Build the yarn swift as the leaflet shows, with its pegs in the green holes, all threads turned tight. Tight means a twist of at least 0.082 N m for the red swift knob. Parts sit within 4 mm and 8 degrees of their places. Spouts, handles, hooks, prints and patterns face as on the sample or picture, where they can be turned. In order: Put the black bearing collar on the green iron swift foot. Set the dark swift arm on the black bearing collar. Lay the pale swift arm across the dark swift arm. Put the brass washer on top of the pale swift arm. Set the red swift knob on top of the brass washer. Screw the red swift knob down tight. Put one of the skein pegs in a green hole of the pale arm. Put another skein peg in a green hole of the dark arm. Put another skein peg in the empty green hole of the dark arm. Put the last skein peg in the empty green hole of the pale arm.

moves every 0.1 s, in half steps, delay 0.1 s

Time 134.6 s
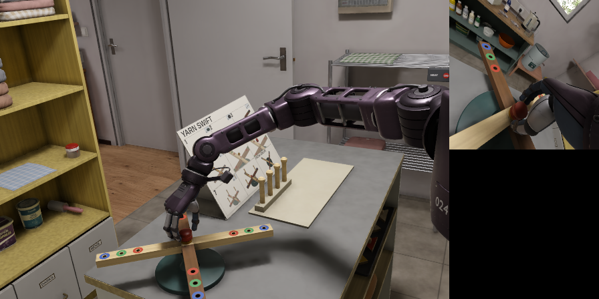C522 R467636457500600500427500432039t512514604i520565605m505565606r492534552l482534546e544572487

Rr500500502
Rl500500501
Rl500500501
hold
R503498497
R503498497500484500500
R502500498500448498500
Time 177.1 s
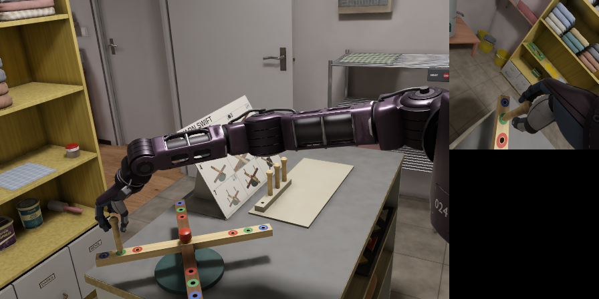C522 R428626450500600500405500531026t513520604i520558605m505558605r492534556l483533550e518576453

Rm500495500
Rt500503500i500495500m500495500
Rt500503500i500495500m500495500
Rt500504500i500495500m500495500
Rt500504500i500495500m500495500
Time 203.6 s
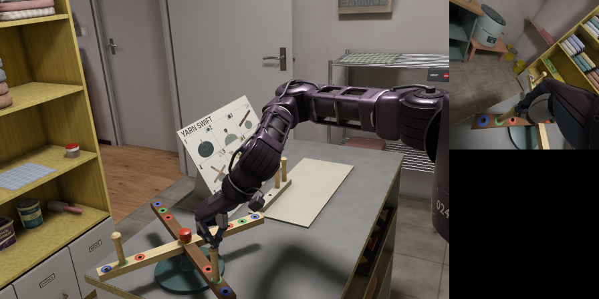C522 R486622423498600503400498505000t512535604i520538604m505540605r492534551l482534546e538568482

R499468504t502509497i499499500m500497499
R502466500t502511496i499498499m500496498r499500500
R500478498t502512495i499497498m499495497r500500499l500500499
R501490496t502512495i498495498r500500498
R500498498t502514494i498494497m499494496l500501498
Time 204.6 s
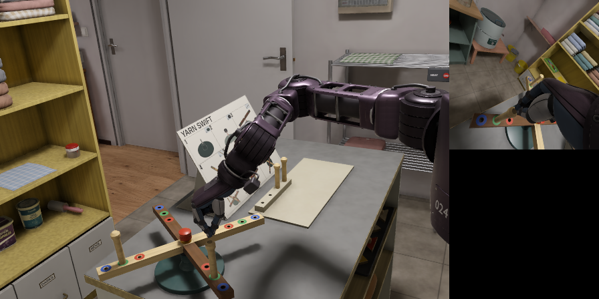C522 R485615424500600500400500505000t513538603i520541605m505540604r492535549l482535544e540565484

R477458558t500479501i502517501m500517501l500499505
R464466586i500515500m499516501
R459480602r500500502
R462492608t500497500
R467500612t500500501i499501500m500501500r500500502l500500501
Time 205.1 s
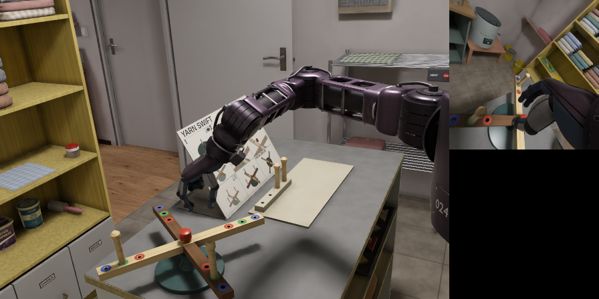C522 R479607439500600500400500505031t513517604i521560605m505561605r492534553l482533549e548562490

R481504615
R493506615m501499500
R507508616
R520508615
R533512612
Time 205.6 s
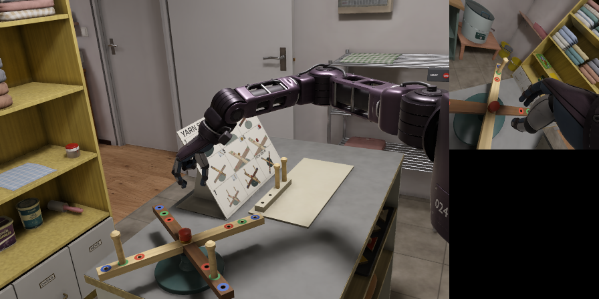C522 R475608468500600500400500505032t513517605i520562605m505561605r492534555l482533550e559563495

R544512608
R553514604
R560514599
R567516597
R572518592
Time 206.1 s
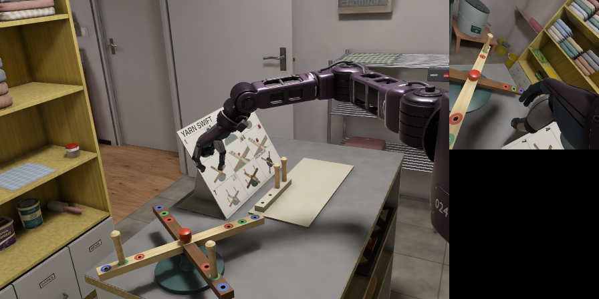C522 R485611495500600500400500505032t513517605i520562605m506561605r492534555l482533550e575563500

R574518590
R577516587
R578516583
R580518583
R580518583
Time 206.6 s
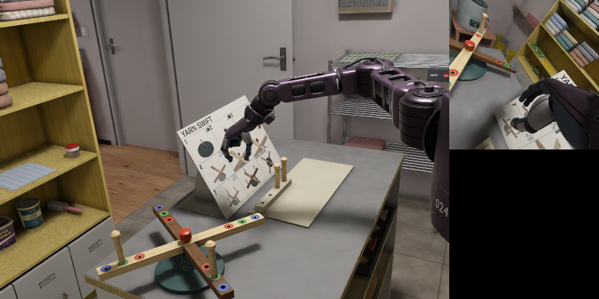C522 R503616517500600500400500505032t513517605i520562605m506561605r492534555l482533550e591562501

R578520583
R574522580
R571524575e517546496
R565528568
R556534560
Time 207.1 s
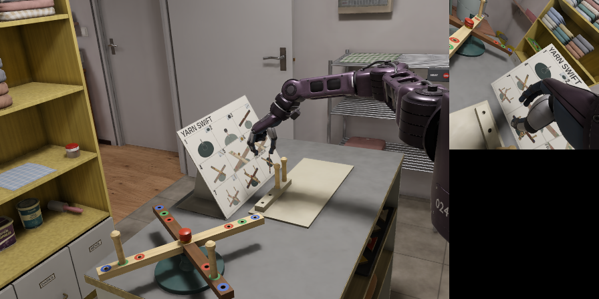C522 R522621538500600500400500505032t513517605i520562605m506561605r492534555l482533550e599567500

R545538547
R527540526
R512534511
R504520501
R500508498
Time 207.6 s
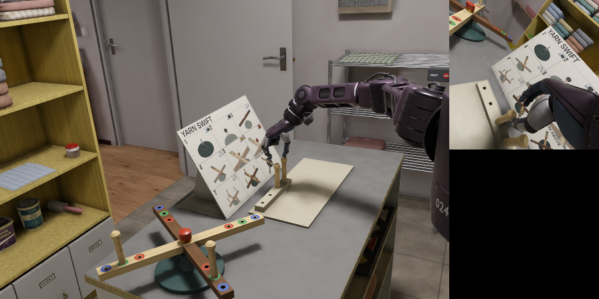C522 R532630548499600500400499505032t513517605i520562605m506561605r492534555l482533550e598573500

hold
hold
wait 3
R497498495
hold
R497498495
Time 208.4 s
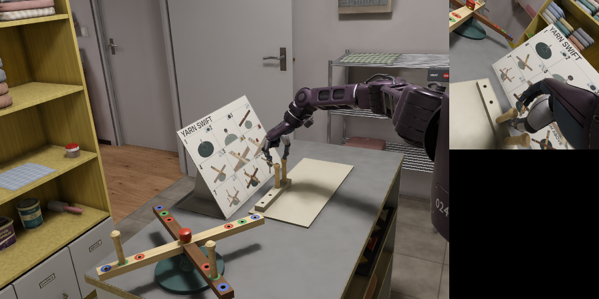C522 R532631548500600500400500505032t513517605i520562605m506561605r492534555l482533550e598574500

hold
hold
hold
R498514498
R497530497
R497542497500500498500
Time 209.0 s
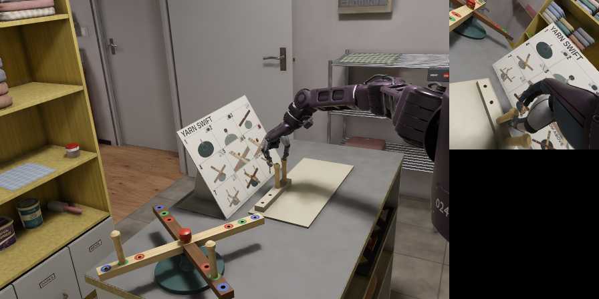C522 R531633548500600500400500505032t513517605i520562605m506561605r492534555l482533550e597574500

R499544496
R499542496
R499536496
R499522496
hold
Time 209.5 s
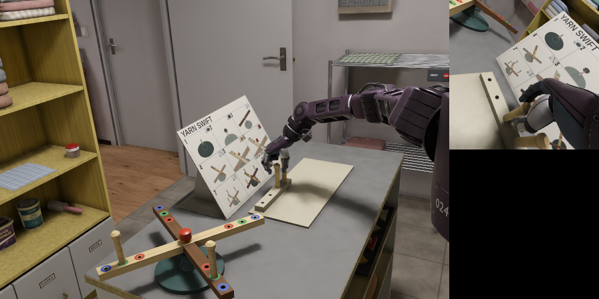C522 R531643548501600500400501505032t513517605i520562605m506561605r492534555l482533550e594579499

hold
hold
hold
R500498498
hold
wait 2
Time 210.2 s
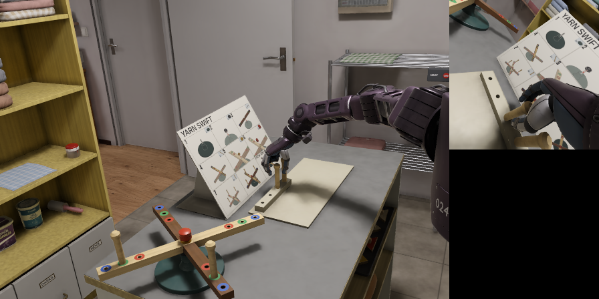C522 R531644548501600500400501505032t513517605i520562605m506561605r492534555l482533550e593579499

hold
Rt500506500i500495500m500494500
R500498498
Rt500506500i500494500m500494500
Rt500505500i500494500m500494500
Rt500505500i500494500m500494500
Rt500505500i500494500m500494500
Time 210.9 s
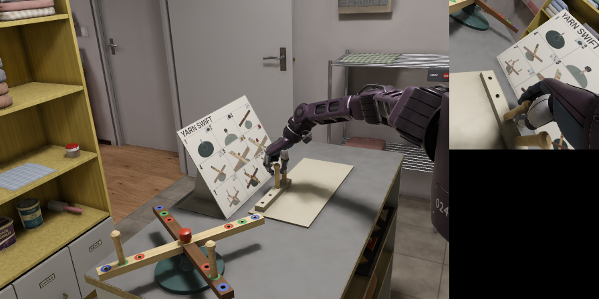C522 R531644548501600500400501505016t513525605i520554606m506553606r492534555l482533550e593579499

Rt500506500i500494500m500494500
Rt499501500i500494500m500494500
Rt500506498i499497499m500498499
Rt501512496i499496498m499496497r500500498l500500498
Rt502519493i498495497m499495496l501500498
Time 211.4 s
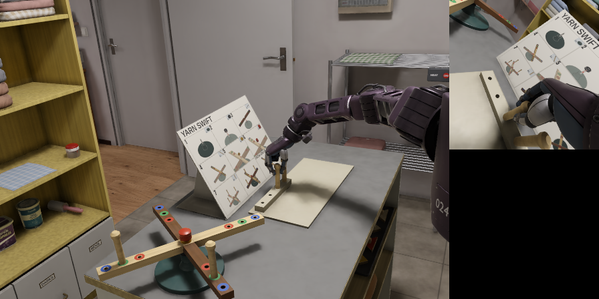C522 R531644548501600500400501505010t513526605i520549606m506548606r492534555l482533550e593579499

Ri499493497m499494496r500500497
Ri498490497m500493497l501500498
Rt501515495r500500498
Ri498489496r500500498l500500498
R501496496
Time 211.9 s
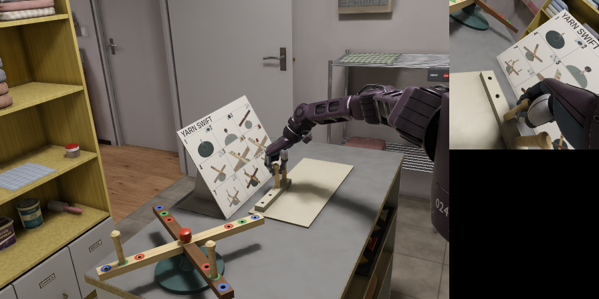C522 R531644548501600500400501505008t513529604i520550606m505548605r492533552l483533547e593579499

R501482496r500500498l500500498
R499468496
R497452493500502500500i498491497r500500498l500500498
R488440487
R465434472500506500500
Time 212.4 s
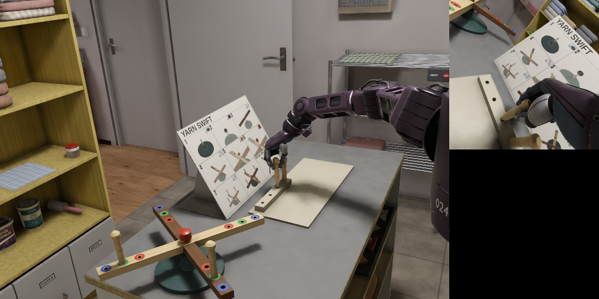C522 R531637548500600500400500506007t513529605i521550606m505547605r492533549l482533545e595577499

R437438453500512500500r499501499l500501499
R415446440500516500500
R408454435500516500500
R405462432500516500500
R405466432500518500500i497490496r500501499l500501499
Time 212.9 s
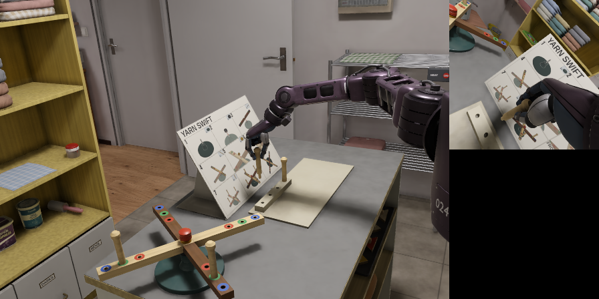C522 R514624536501600500401501516007t513529605i521550606m506547605r491534548l482534544e594568501

R405470432500518502500
R403470431500518502500
R403470429500518502500
R403470429500518500500
R405474432500518500500
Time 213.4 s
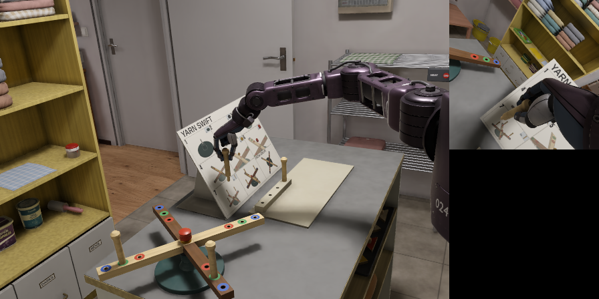C522 R491617520500600500405500530008t513529605i520550606m505547605r491535547l482535543e580564501

R405476432500518502500
R403478431500520502500
R405480432500520500500e403496466
R403486429500518500500
R405492430500516500500
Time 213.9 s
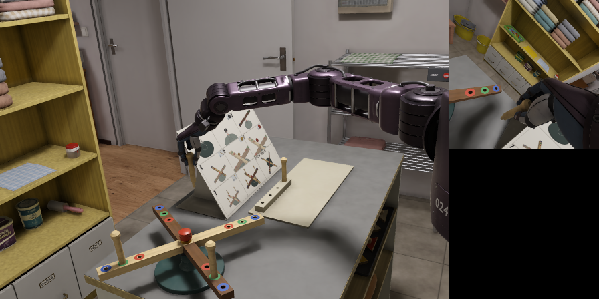C522 R467611504501600500411501545008t513529605i520550606m505547605r491535547l482535543e558564495

R414508436500516500500
R428522447502514500500e420504443
R452536465502510502500e446504459
R477538483e473512476
R497530495e487514493
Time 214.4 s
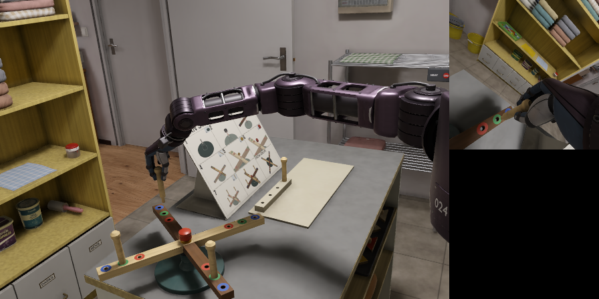C522 R449616491500600500416500555008t513529605i520550606m505547605r491535547l482535543e537564482

R504514499
R503504497
R502498498500500500500
R502498498
hold
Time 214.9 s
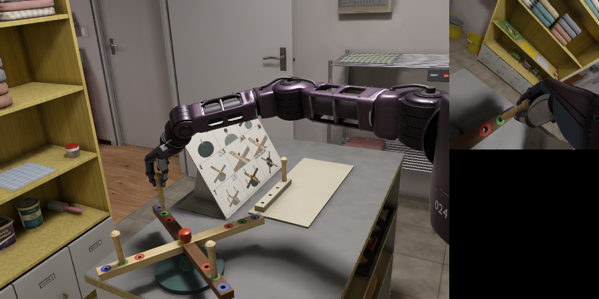C522 R449619491500600500416500555008t513529605i520550606m505547605r491535547l482535543e536566481

hold
hold
hold
R504498499
R506498499
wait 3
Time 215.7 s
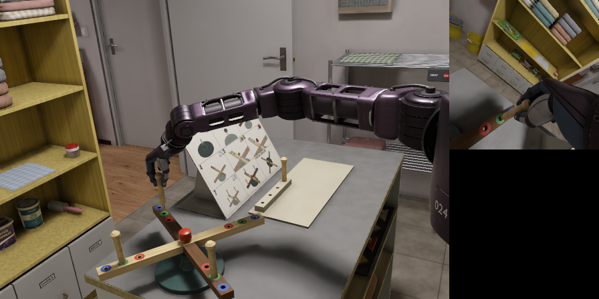C522 R449619492500600500416500555008t513529605i520550606m505547605r491535547l482535543e537566481

R502504498502500500500
R502512498504500501500
R502516498506500501500
R502514498505500503500
R500508498
R502502498502500500500
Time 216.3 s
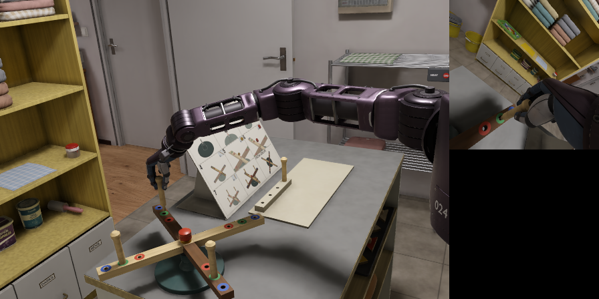C522 R449622492499600503416498555008t513529605i520550606m505547605r491535547l482535543e537567481

hold
hold
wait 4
R500502498
R498508498
R500512498
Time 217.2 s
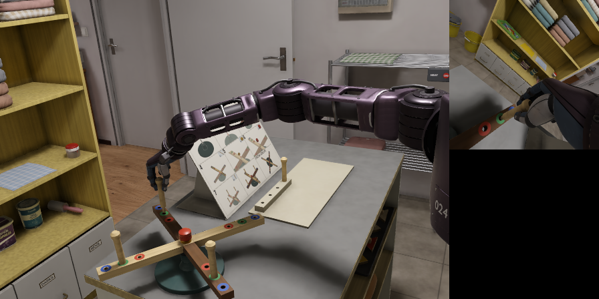C522 R449623492499600504416497555008t513529605i520550606m505547605r491535547l482535543e536567481

R500514498498500500500
R500512500496500499500
R500512502495500497500
R500512502495500497500
R499512504495500497500
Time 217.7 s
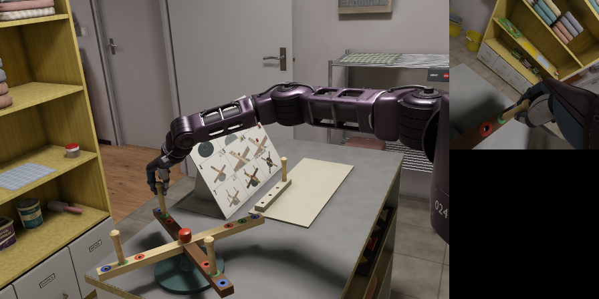C522 R448627492501600501416500555008t513529605i520550606m505547605r491535547l482535543e535569480

hold
hold
hold
R503508497t503518493i498488495r500501500
R503516497t504526488i497484493m499489494
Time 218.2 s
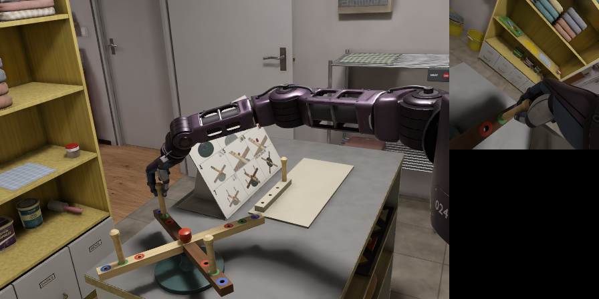C522 R448628493502600499416502555007t513529605i520550606m505547605r491535547l482535543e534570479

R503522497t504527487i497483493
R503522497t504527487
R503524497
R502524498t503525489i495482492
R502518498i494480491m499492496
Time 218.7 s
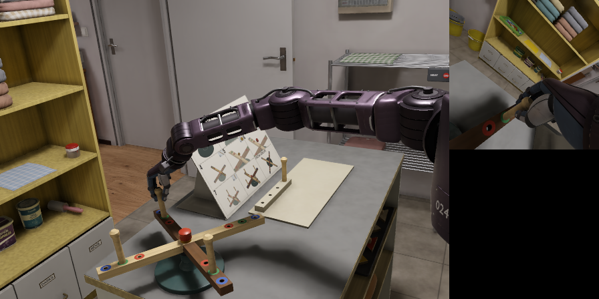C522 R448631493501600499416502555002t513532603i523551606m505543603r492536547l482535543e534571478

Rt504522490i494477490m500499501
hold
Ri494476489m501500501
Ri495478490
R502508498t502511496i497488496
R503502497502500500500t499500500i499500500
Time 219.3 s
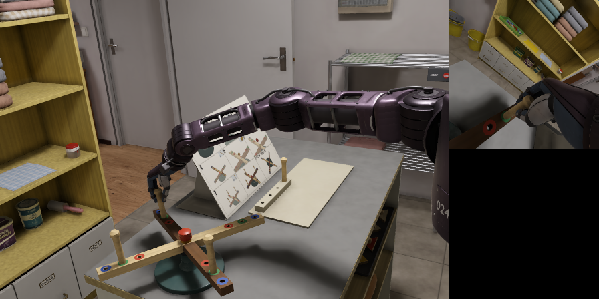C522 R448632493501600499416501555000t513533603i522553606m505540602r492536547l482535543e534572478

R503494495504500501500t499498500i499502500m500502500
R503488495506500501500t500496500i499504500m500505500
R503482495506500501500t500489500i500508499m500515501r500500501l500500501
R504480493505500503500t500486500i499508499m500518502r500497503l501498503
R505482495505500503500t500490501i499504499m500514502r500498505l500499503
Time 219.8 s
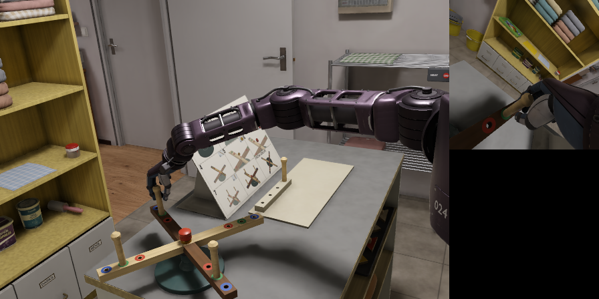C522 R449630492500600502416499555016t512526604i521559606m505549603r492536548l481535543e535571480

Ri499500500r500499503l501498504
R502496498i499498500r500500502l500499504
Rm500501501r500500502
Rl500500502
R503496497t500499500i500501500m500502501r500500502
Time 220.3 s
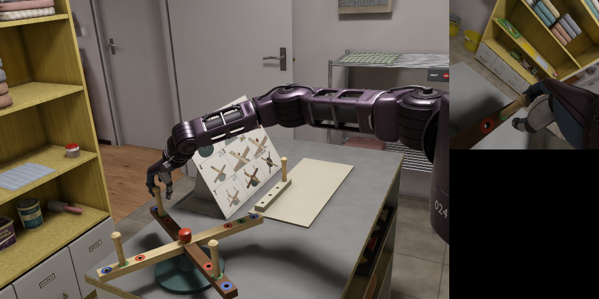C522 R449628492499600504416497555030t512518604i520561606m505560605r492534552l482533549e536570480

R502480498i500501500m500501500r500500502l501500501
R504458499
R511432505r500500502
R524420513
R551436536e550474542
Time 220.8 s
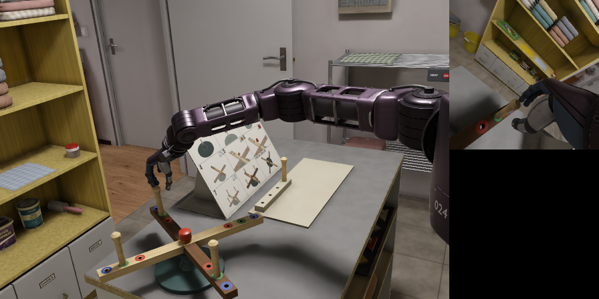C522 R450619493499600504416496555031t512517604i520562606m505561605r492534555l482533550e537567482

R578462554498500500500e574482555
R594488568e590492557
R597500569
R595506568498500500500
R596510566
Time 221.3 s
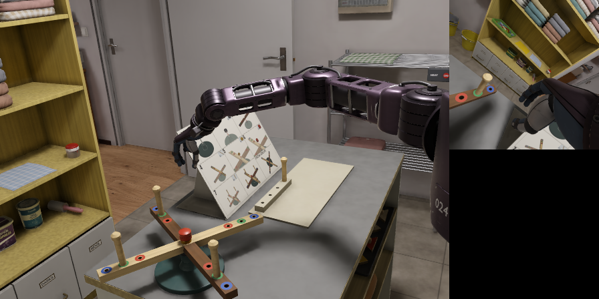C522 R469613507499600503416497555032t512517604i520562606m505561605r492534556l482533550e555564494

R595512568
R595512568498500498500
R594510568
R594512568
R594512568
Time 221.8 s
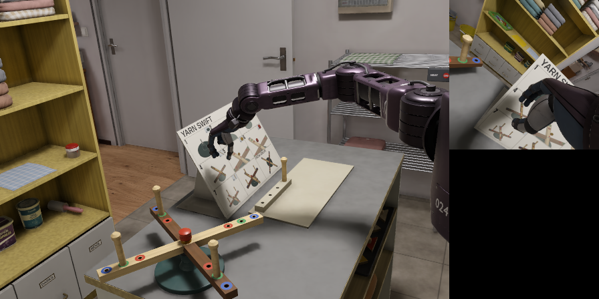C522 R492616524499600502416498555032t512517604i520562606m505561605r492534556l482533550e577564500

R594512568
R594510568498500500500
R594512568
R592512565
R590514565
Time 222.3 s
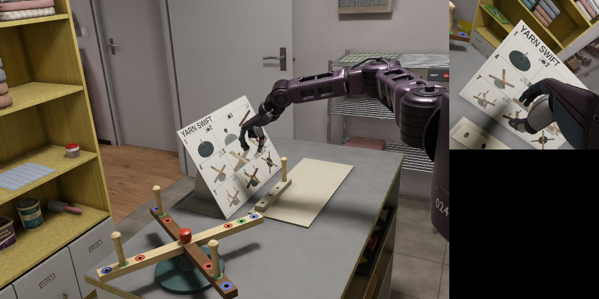C522 R515619541499600501416499554032t512517604i520562606m505561605r492534556l482533550e594563501

R585514562
R580518557498500498500e528542494
R571526550
R560534542
R541538529
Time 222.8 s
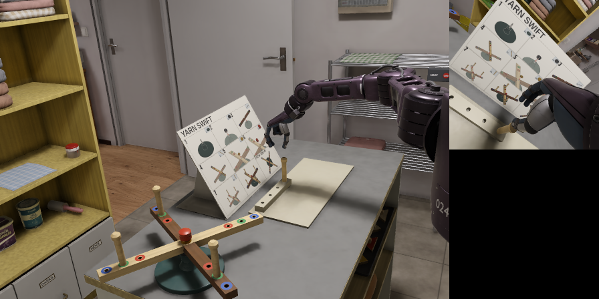C522 R535625556500600500416500554032t512517604i520562606m505561605r492534556l482533550e603568499

R521536515
R507526504
R500514498
hold
R499500496
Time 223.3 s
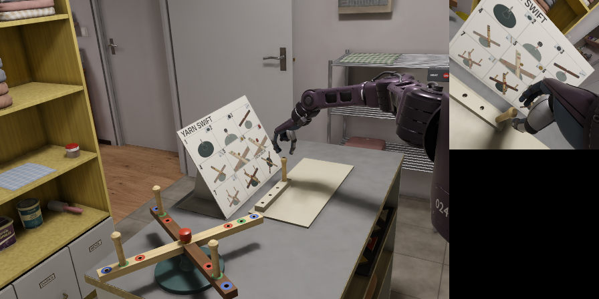C522 R539631559500600500416500554032t512517604i520562606m505561605r492534556l482533550e603572499

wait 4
R497500495
R495500495
hold
hold
hold
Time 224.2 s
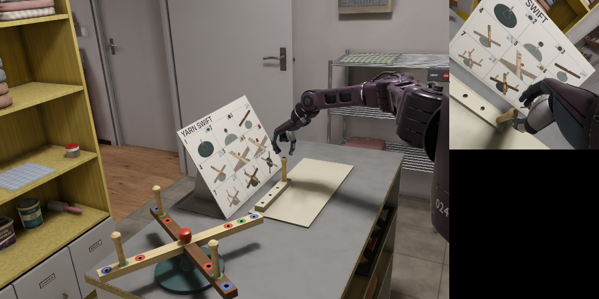C522 R539632559500600500416500554032t512517604i520562606m505561605r492534556l482533550e602572499

R497512497
R494526499
R494540499
R497544497
R499542496
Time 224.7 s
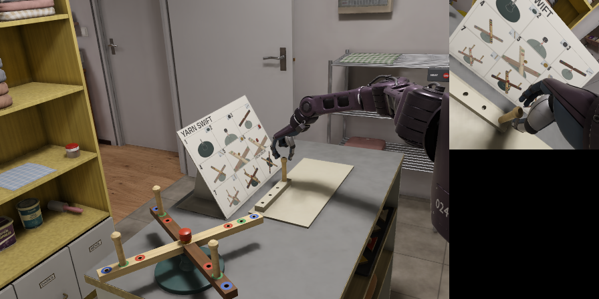C522 R538637559500600500416500554032t512517604i520562606m505561605r492534556l482533550e600574499

R499534496
R499520496
hold
hold
hold
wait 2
